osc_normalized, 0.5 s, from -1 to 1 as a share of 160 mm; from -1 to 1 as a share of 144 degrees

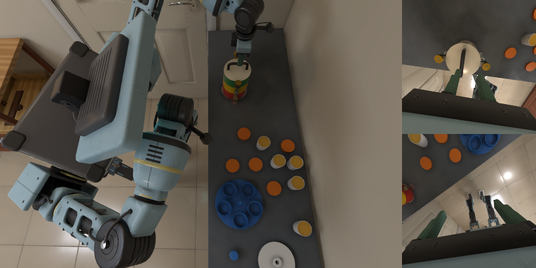R 361 57 293, 0 0 -100, 0 -100 0, 110. L 421 448 262, -2 1 -100, 28 -96 -1, 37. Base. Camera 523 -122 943, -18 30 -94, 93 37 -6

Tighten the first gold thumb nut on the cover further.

[0.000, 0.000, 0.000, 0.000, 0.000, 0.000, -1.00, 0.066, -0.166, -0.074, 0.000, -0.003, 0.383, 0.32, 0.000, 0.000, 0.000]
